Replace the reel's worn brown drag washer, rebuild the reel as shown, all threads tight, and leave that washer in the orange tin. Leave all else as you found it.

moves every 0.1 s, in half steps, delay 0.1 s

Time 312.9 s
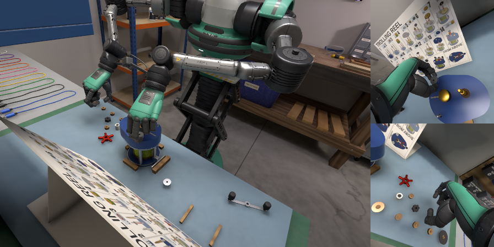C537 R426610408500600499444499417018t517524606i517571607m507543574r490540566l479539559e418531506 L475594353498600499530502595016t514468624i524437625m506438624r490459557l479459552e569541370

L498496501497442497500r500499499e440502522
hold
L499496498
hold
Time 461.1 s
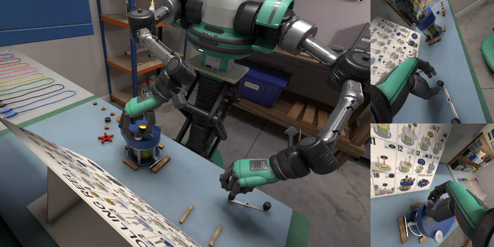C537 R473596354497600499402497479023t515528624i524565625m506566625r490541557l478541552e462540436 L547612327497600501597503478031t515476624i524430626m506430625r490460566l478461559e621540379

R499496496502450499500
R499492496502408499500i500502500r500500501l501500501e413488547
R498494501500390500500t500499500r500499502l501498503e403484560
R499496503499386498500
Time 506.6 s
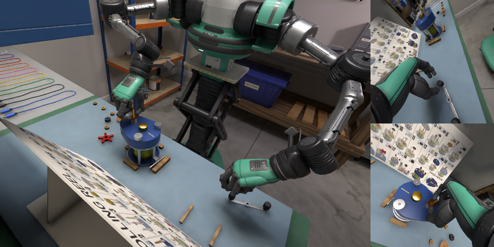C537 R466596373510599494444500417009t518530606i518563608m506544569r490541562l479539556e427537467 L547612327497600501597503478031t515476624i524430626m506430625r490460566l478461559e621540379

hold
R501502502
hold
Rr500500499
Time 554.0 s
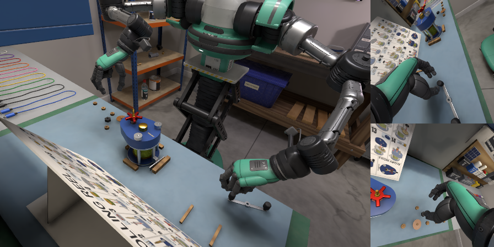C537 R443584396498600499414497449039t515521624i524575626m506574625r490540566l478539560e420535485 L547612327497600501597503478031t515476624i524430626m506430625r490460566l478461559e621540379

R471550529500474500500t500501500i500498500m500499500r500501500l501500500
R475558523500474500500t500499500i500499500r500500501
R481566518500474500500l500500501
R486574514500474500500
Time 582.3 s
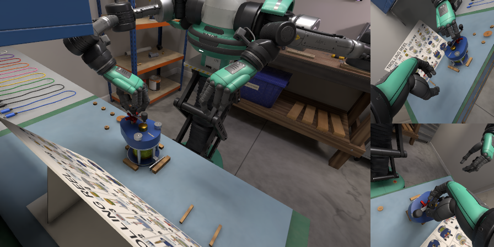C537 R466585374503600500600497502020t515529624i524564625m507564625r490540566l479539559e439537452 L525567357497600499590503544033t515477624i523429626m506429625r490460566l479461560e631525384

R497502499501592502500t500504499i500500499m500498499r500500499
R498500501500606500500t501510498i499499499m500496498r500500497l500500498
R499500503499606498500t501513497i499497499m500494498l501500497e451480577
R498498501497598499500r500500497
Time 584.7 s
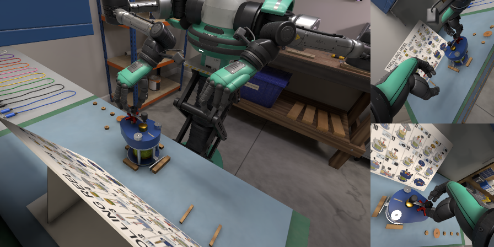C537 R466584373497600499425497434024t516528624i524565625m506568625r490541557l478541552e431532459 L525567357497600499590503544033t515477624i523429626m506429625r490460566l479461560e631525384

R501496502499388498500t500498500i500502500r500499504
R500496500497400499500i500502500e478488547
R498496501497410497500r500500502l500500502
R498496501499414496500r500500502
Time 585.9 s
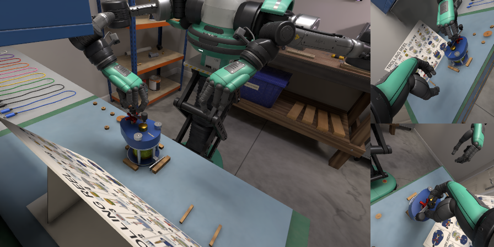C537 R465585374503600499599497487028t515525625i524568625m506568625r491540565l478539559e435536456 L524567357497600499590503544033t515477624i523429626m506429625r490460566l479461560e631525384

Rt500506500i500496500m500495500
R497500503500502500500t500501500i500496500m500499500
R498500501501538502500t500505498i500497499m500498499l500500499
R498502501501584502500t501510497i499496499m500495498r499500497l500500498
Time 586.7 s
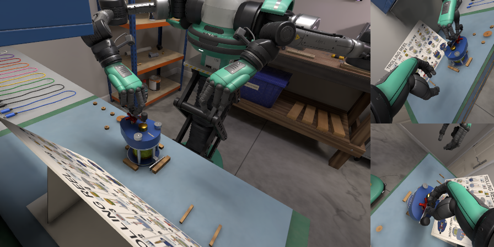C537 R466586374501600499584498446015t515534624i524562625m507565626r490540563l479539557e427535468 L525567357497600499590503544033t515477624i523429626m506429625r490460566l479461560e631525384

R499498498497584499500i499495499m499491497r500500497l500500498
R499498498498584501500r500501497l500500498
R500498500498584501500l500500498
R500500500498588501500
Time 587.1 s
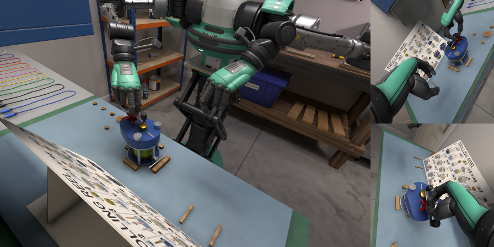C537 R466586374500600498526498404014t516533624i523562625m506564625r490540559l479539554e423530474 L525567357497600499590503544033t515477624i523429626m506429625r490460566l479461560e631525384

R499500498500598500500r500501498l500501498
R501500497500610500500
R501500497498614501500
R499498498499614503500r499501499l500501499e559510414
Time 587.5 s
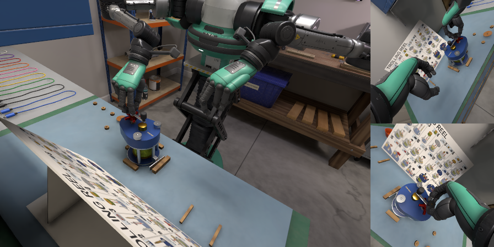C537 R466586373499600498457498410014t516533624i523561625m506563625r490542557l479540552e427531466 L525567357497600499590503544033t515477624i523429626m506429625r490460566l479461560e631525384

R497500499501614502500
R497500499503604501500t500507498i500497499m500495498r500501499e569512425
R498498501503562501500t500502500i500499500m500499500r501500500
R497498503501522502500t500500499i500501500m500501500r501499501l500499501
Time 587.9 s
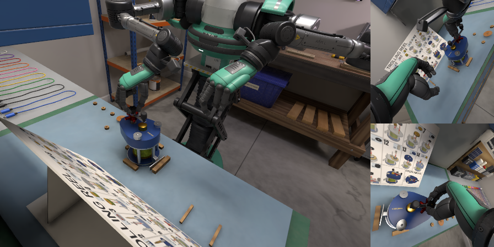C537 R466586373498600499408497462014t516533624i523561625m506563625r490542556l478541551e440534449 L525567357497600499590503544033t515477624i523429626m506429625r490460566l479461560e631525384

Rt500499500i500502500m500502500
Ri500503500m500503500
Rt499500500i500503500m500504500
Rt498497499i500504500m500504500r500500502l501500501
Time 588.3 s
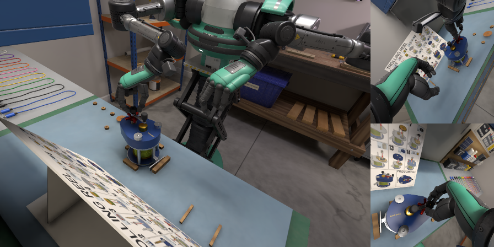C537 R466586373497600499402497480020t517528625i524563625m506565625r491541557l478540552e442534447 L525567357497600499590503544033t515477624i523429626m506429625r490460566l479461560e631525384

Rt498496499i500504500r500498503l501499504
Rr499499506l500499503
R503498501500488500500
R503492501500448500500t500500501i500501501r500500502l500500502
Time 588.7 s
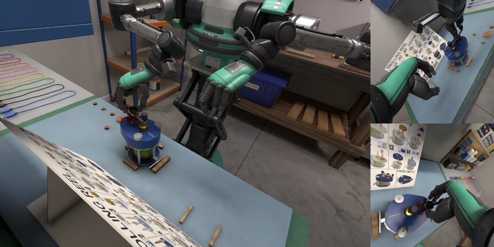C537 R466586373497600500402497479028t515525624i524568625m506569625r491540561l478539555e442534447 L525567357497600499590503544033t515477624i523429626m506429625r490460566l479461560e631525384

R503486501499408498500r500500502
R499486503499388498500r500500502e431478581
R500490504500384500500r500500502l501500502e436480588
R500494504500384500500r500500502e449488583
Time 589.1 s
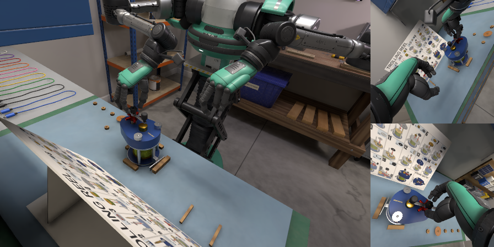C537 R466584373498600499421497438029t515525625i524569626m506569625r490540564l478539557e432531458 L525567357497600499590503544033t515477624i523429626m506429625r490460566l479461560e631525384

R499498503499388498500l500500502
R498498501499398498500e475488551
R498498501499410498500l500500501
R497498499499414496500
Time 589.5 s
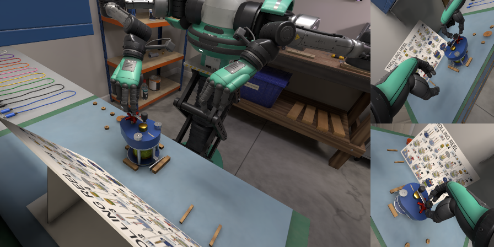C537 R466584374499600498501498400029t515525625i524569626m506569625r490540566l478539559e424529472 L525567357497600499590503544033t515477624i523429626m506429625r490460566l479461560e631525384

R497498499499414496500
R498498501499414498500
R500500500499408498500
R500504500501400497500
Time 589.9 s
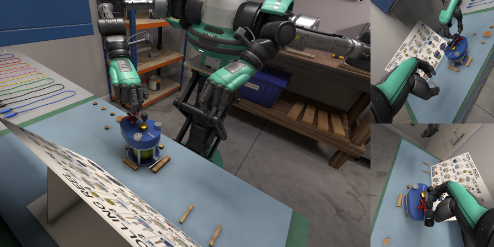C537 R466583374500600498560498420029t515525625i524569626m506569625r490540566l479539559e424532472 L525567357497600499590503544033t515477624i523429626m506429625r490460566l479461560e631525384

R500510500501392497500
R502512499501388497500t500502500i500498500m500499500
R502510499501414497500t500506500i500494500m500495500
R503504501500460500500t500506500i500494500
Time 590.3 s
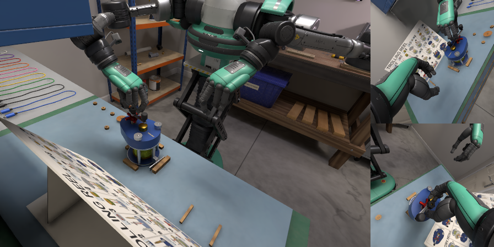C537 R465585374502600499597498474029t515525625i524568626m506569625r490540566l479539559e434537457 L525567357497600499590503544033t515477624i523429626m506429625r490460566l479461560e631525384

R501500502501490502500t500506500i500494500m500495500
Rt500502499i500498499m500500499
R498500501500530500500t500506498i500498499m500499499r500500499l500500499e476498527
R500500500501576502500t501509497i499497498m500496498r500500497l500500497
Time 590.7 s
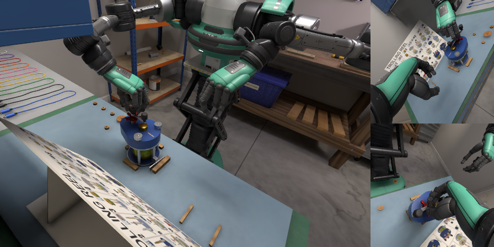C537 R466586374503600500600497503017t515530625i524561626m506564625r490540566l479539559e439537451 L525567357497600499590503544033t515477624i523429626m506429625r490460566l479461560e631525384

R498500501501602502500t501511497i499496499l501500497
R499498503498608501500t501510497i499496499m500494498r500500497e444488587
R500498500497602499500i499495499m500493498r500500497l501501498
R499498498497592499500r500500497l501501498
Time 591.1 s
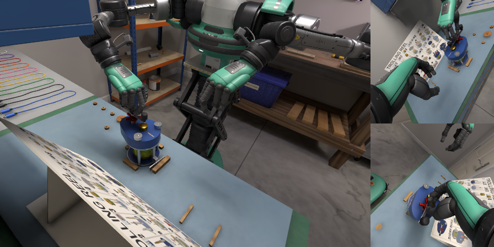C537 R466586374501600500587499450014t515533624i523561625m506565625r490540563l479539557e427536467 L525567357497600499590503544033t515477624i523429626m506429625r490460566l479461560e631525384

R499500498497586499500r500500497l500500498
R499500498498584501500r500500497l500500498
R499498498498584501500
R499500498498586501500r500501498l500501498
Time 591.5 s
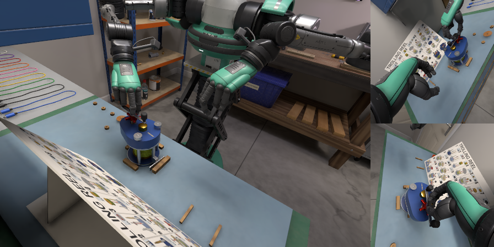C537 R467586374501600498530498405014t516533624i523560625m507564625r490540560l479540554e423531474 L525567357497600499590503544033t515477624i523429626m506429625r490460566l479461560e631525384

R499500498500596500500
R499500498500608500500
R499500498500614500500t500509497r499501499l500501499
R499500498501614502500e557508415
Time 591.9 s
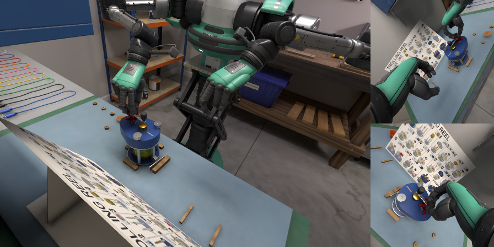C537 R467586373499600498461498408014t516533624i523560625m507564625r491541558l479541552e427532467 L525567357497600499590503544033t515477624i523429626m506429625r490460566l479461560e631525384

R500500500501614502500
R498500501501610502500t500508498i500497499m499496498r500501499
R499500503501572502500t500503499i500499499m500498499
R499498503501528502500t500499500i500501500m500501500r500499500
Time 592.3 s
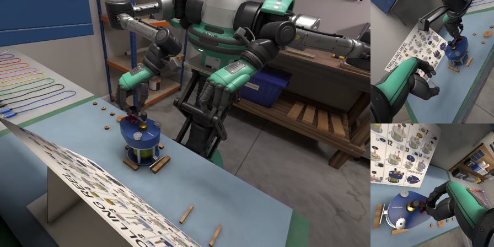C537 R466586373498600499406498467014t516532624i523559625m506563625r490542557l478542551e440536450 L525567357497600499590503544033t515477624i523429626m506429625r490460566l479461560e631525384

Rt500499500i500501500m500501500r500499501
R498498505500494500500t500499500i500502500m500502500
R499494503502456499500t499499500i500503500m500503500e469482525
R501486502502414499500t499496500i499506500m500504500r500500501l500499501
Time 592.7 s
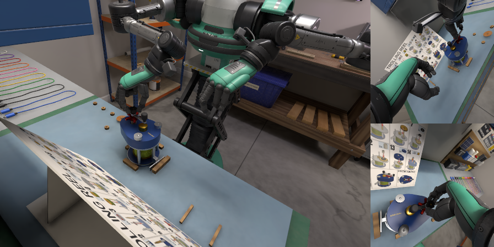C537 R466586373497600499403497478018t516530624i524562625m506565625r490541557l478542551e442536448 L525567357497600499590503544033t515477624i523429626m506429625r490460566l479461560e631525384

R501484502500390500500t499495500i500506500r500500502l500498504
R500488504500384500500t499496500r500501504l500499503e435482586
R500494504499384498500r500500504l501499505e444482587
R500498504499384498500l501499504
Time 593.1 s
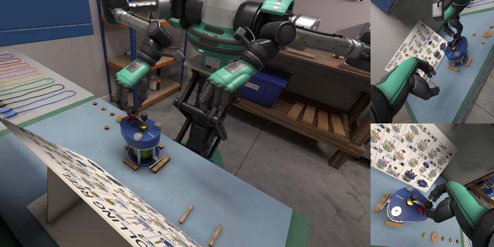C537 R466584373498600499433498426027t515526624i523568625m506568625r490541559l478540554e430532462 L525567357497600499590503544033t515477624i523429626m506429625r490460566l479461560e631525384

R501496502497394499500r500500502l501499504e473492556
R498496501497406499500r500500502l500500502
R498496501499412496500r500500502e493494516
R498498501499414496500r500500502l500500501
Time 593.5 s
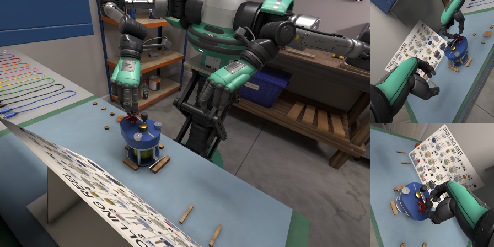C537 R466583374499600498513498401029t515524624i524569625m506569625r490541563l479539559e424530473 L525567357497600499590503544033t515477624i523429626m506429625r490460566l479461560e631525384

R497496499499414496500
R500500500499410498500r500499501
R500504500499400498500r500499501
R500508500499392498500
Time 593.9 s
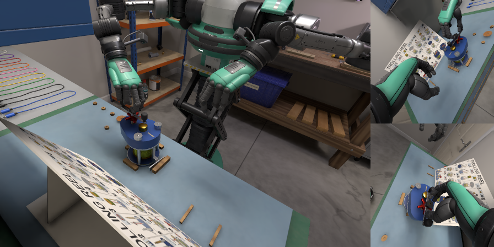C537 R466583374501600499570498428029t515524624i524569625m506569625r490541565l479539560e425533470 L525567357497600499590503544033t515477624i523429626m506429625r490460566l479461560e631525384

R502510499499388498500
R502510499501408497500t500505500i500497500m500496500
R502506499501450497500i500492500
Ri500497500m500496500
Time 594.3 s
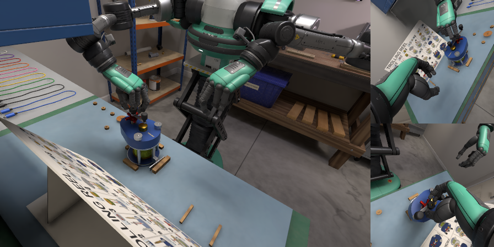C537 R466585374503600499599497490029t515524624i524568625m506569625r490540566l479539560e437537454 L525567357497600499590503544033t515477624i523429626m506429625r490460566l479461560e631525384

R499498503t500504500i500496500m500496500
R499498503501522502500t500504500i500497500m500496500
R498500501501566504500t500499500i500501500m500501500e449502561
R498500501499598503500t501504499i499500500m500498499r500500499l500500499
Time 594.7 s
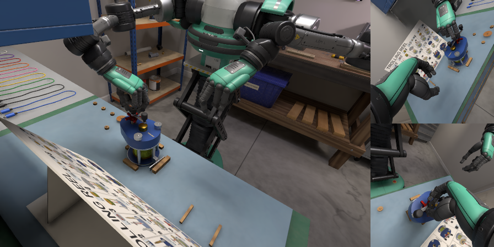C537 R466586374503600500600497497018t515529625i524562625m506564625r490540566l479539560e438538453 L525567357497600499590503544033t515477624i523429626m506429625r490460566l479461560e631525384

R499500503498608501500t501509497i499498499m500495498r500500497l500500497
R500498500497604499500t501512497i499495499m500493498l501500497e457480575
R500498500497596499500t501509497r500500497
R499498498498590501500i500495499m499492497r500500497l501501498
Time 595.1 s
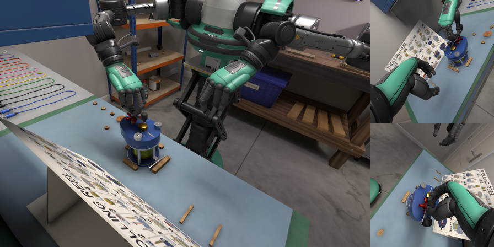C537 R466586374501600499572498431014t516534623i523562625m507565625r490540563l479539557e426536470 L525567357497600499590503544033t515477624i523429626m506429625r490460566l479461560e631525384

R499500498498586501500l501501498
R499500498498586501500t500508498r500500497l500500498
R499498498498586501500l500500498
R500500500500594500500r500501497l500500498
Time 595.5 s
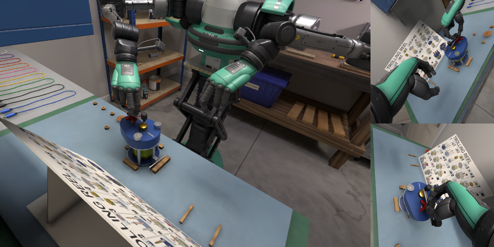C537 R467586374500600498516498401014t516534623i524561625m506564625r490540560l479540555e424531474 L525567357497600499590503544033t515477624i523429626m506429625r490460566l479461560e631525384

R499500498500606500500t499510497l500501498
R499500498498614501500
R499500498498616501500r499501499l500501499
R497500499501614502500e567512413
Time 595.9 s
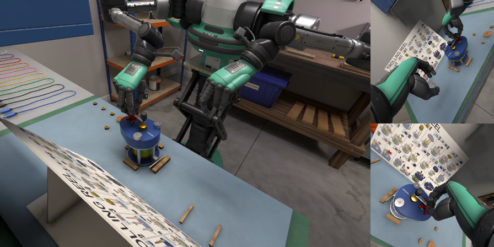C537 R467586373499600498454498411014t516533624i524561625m506564625r490541558l479540552e429534463 L525567357497600499590503544033t515477624i523429626m506429625r490460566l479461560e631525384

R497500499503610501500t500508498m500494498r500501499l500501499
R498498501501576502500t500504499i500499499m500497499
R499500503501532502500t500500499i500501500m500501500r500499501l500499500
Rt500499500i500502500m500502500r500499501l500499501
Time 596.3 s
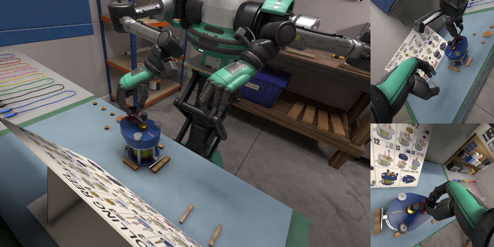C537 R466586372498600499403498476014t516533624i524560625m506564625r490542556l478542551e442537448 L525567356497600499590503544033t515477624i523429626m506429625r490460566l479461560e631525384

Rt500499500i500502500m500502500
Rt499499500i500503500m500503500
Rt499498500i500504500m500504500
Rt499498499m500503500
